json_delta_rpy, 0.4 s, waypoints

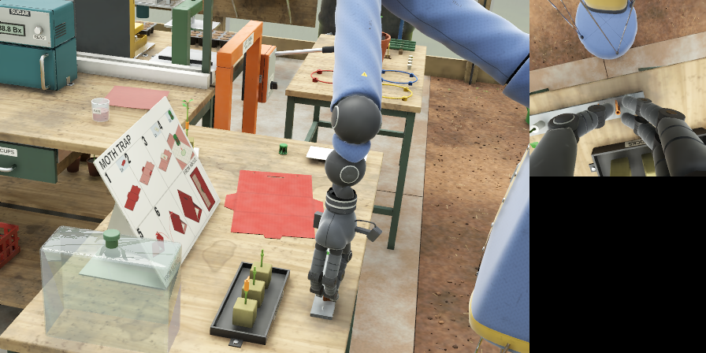R 445 120 45, 0 1 -100, 0 100 1, 12, tips 0 -18 177, 15 16 178, -15 17 178. Base. Camera 2 1352 879, 40 -81 -42, -88 -47 7

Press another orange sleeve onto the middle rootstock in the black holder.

{"arm": {"position": {"x": -0.3, "y": 0.5, "z": -11.2}, "rotation": {"roll": 0.0, "pitch": -0.1, "yaw": 0.0}, "thumb": {"thumb_x": 0.0, "thumb_y": -0.2, "thumb_z": 0.6}, "index": {"index_x": 0.0, "index_y": 0.4, "index_z": 0.1}, "middle": {"middle_x": 0.0, "middle_y": 0.4, "middle_z": 0.1}}, "base": {"forward": -0.2, "left": 0.0, "turn_left": 0.0}}
